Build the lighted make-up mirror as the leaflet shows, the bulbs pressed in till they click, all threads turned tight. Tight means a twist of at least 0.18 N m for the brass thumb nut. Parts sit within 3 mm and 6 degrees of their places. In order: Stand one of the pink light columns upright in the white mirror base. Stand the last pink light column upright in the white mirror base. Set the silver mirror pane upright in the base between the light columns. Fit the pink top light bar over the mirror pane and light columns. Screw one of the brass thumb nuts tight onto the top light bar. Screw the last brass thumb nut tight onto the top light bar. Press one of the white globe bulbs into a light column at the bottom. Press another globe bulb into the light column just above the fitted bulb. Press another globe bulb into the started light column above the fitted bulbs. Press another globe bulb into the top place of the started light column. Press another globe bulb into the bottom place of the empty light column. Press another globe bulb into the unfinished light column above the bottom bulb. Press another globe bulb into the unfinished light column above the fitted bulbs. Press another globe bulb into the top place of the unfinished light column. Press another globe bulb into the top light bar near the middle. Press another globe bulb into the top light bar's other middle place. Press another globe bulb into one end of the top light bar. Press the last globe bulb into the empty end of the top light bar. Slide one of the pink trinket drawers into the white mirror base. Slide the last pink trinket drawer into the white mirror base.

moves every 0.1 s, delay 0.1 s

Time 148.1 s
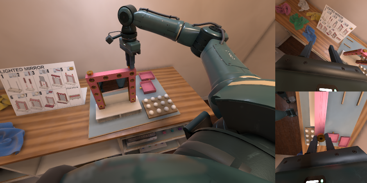C544 R491574374500600500454500589025e558532345 L381531281454571553576500565054e373537202 E465544

R499501500500550500512
R499501500500526500500
R499500500500497500500
R500498500500469500500
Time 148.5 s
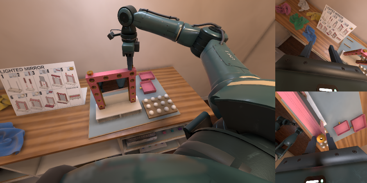C544 R491574374500600500505500600037e558532345 L381531281454571553576500565054e374537202 E465544

R501499500500451500500e500498500
R501500500500443500500
R500500500500441500500
R500500500500442500500e500500500
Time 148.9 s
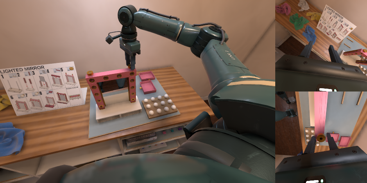C544 R491574374501600500437500577037e558532345 L381531281454571553576500565054e374537202 E465544

R500500500500442500500
R500499500500442500500
R500500500500442500500e500500500
R500500501500441500500
